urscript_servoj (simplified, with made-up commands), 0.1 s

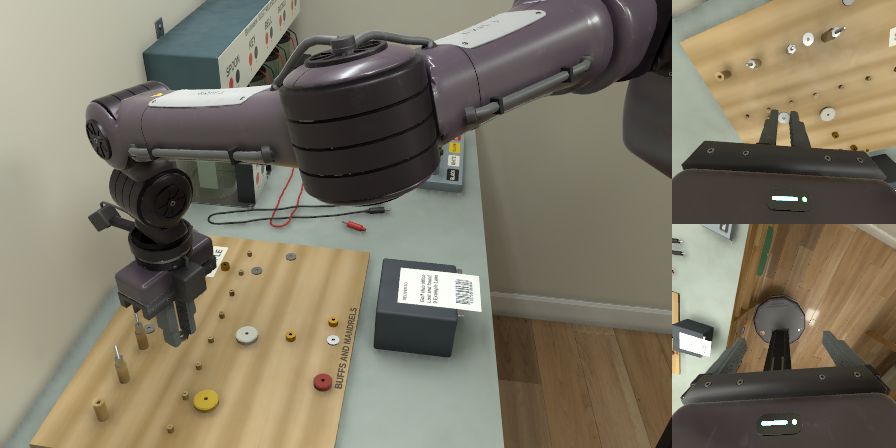R joints 157 22 -123 137 -43 39 -157, 300 -67 323, 0 0 -100, 0 -100 0, 110. L joints 95 116 -112 87 -72 -1 101, 190 651 93, 1 0 -100, 64 -77 1, 16. Torso joints 833. Base. Camera -377 631 635, 78 -25 -58, -30 -95 1
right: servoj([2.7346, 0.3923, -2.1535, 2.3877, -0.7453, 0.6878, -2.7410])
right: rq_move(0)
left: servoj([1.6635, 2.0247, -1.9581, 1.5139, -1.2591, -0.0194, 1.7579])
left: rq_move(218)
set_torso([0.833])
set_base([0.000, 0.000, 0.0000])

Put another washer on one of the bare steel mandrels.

right: servoj([2.7365, 0.3938, -2.1536, 2.3874, -0.7461, 0.6914, -2.7423])
left: servoj([1.5854, 1.9312, -1.9263, 1.3541, -1.2296, 0.0698, 2.0931])
left: rq_move(254)
set_torso([0.831])
set_base([0.000, 0.000, -0.0001])
